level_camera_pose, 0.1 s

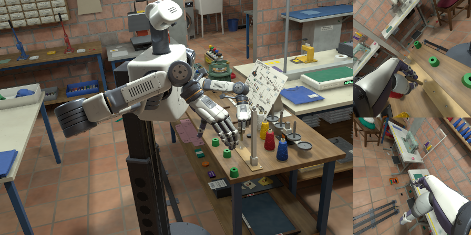R 71 500 860, 0 100 0, 82 0 -57, 96, tips 15 -12 123, 21 106 124, 4 106 125, -13 107 122, -28 104 102. L 259 866 1546, 0 100 0, 4 0 100, 4, tips 14 -35 124, 24 -54 126, 6 -56 125, -10 -42 57, -21 -41 52. Base. Camera 976, -4 44 90, 100 10 0
R518625465500600500582500443096t500500500i500500500m500500500r500500500l500500500 L565716636500600500504500600004t500500500i500500500m500500500r500500500l500500500 B500500500

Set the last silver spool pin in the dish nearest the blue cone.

L569709645500600500503500600000t501492498i498505498m500504498l500499499
